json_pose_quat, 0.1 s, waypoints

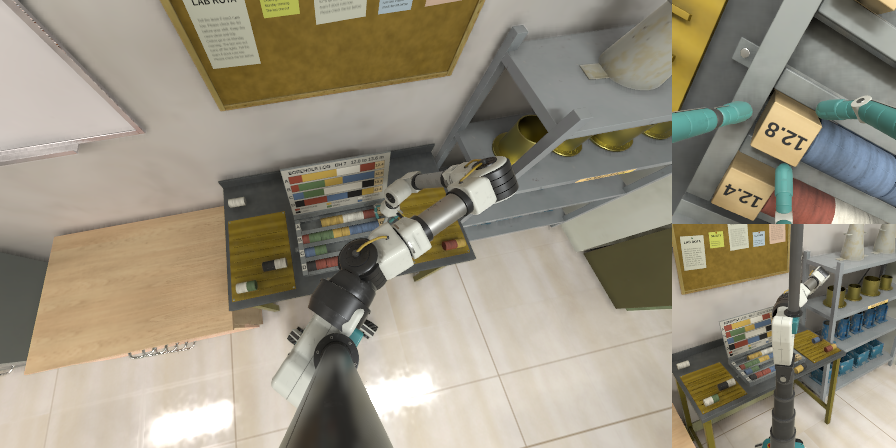R 66 -571 46, 0 1 -100, 71 70 1, 60, tips 0 -36 199, 32 18 199, -31 18 199. Base. Head -57 68. Camera 1 -61 1181, 21 -31 -93, -84 -55 0
{"arm": {"position": [0.066, -0.571, 0.046], "rotation": [0.002, -0.387, -0.922, -0.007], "gripper": 0.060, "thumb": [0.000, -0.036, 0.199], "index": [0.032, 0.018, 0.199], "middle": [-0.031, 0.018, 0.199]}, "base": [0.000, 0.000, 0.000], "head": [-0.992, 1.185]}

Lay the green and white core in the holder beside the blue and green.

{"arm": {"position": [0.065, -0.572, 0.076], "rotation": [0.000, -0.383, -0.924, 0.000], "thumb": [0.000, -0.037, 0.199], "middle": [-0.032, 0.018, 0.199]}, "base": [0.000, -0.001, 0.000], "head": [-0.980, 1.184]}
